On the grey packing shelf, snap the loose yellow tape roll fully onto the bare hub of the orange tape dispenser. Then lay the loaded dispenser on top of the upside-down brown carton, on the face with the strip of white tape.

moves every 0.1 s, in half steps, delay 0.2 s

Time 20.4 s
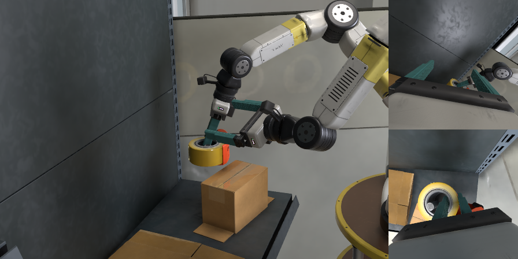C520 R502655629465594504509500600029e606569655 L510612565427507568561460569110e616539515

R564502433498518498500
R550500447498514500500
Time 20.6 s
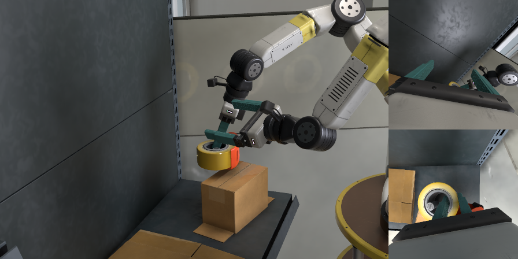C520 R510655621466594507517499599029e609564651 L510612565427507568561460569110e616539515

R537500465500510500500
R519498483500506498500
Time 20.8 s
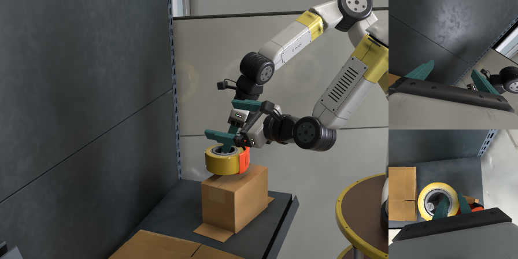C520 R516655614466594508524500597029e612559646 L510612565427507568561460569110e616539515

R507498495
R502498500498500500500
